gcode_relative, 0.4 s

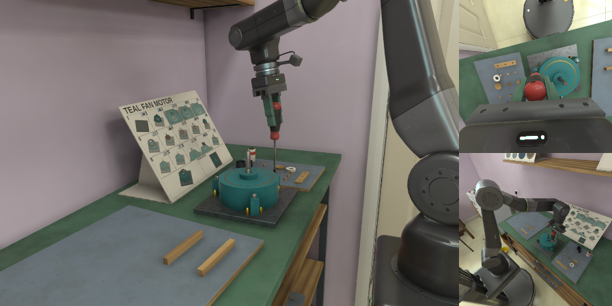R 447 -253 219, -18 4 -98, 17 99 0, 33. Base. Camera 187 648 403, 39 -88 -28, -92 -40 -3

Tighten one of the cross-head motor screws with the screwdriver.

G91 G1 X-0.1 Y-0.4 Z4.4 A0.1 B0.4 C23.2 S23.0
